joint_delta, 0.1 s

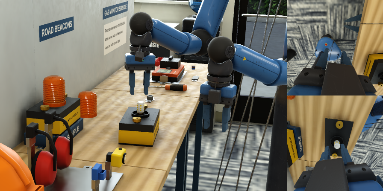R joints -23 20 93 0 -113 125, 508 -30 1010, 1 0 -100, -98 20 -1, 36. L joints 9 -6 119 0 -113 36, 379 264 972, -1 0 -100, 71 -71 0, 43. Torso joints 807. Base. Camera 1061 1412 1426, -35 -90 -27, -93 36 3

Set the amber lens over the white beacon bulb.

R546503495502498286530 L499500500500500501500 B500500500
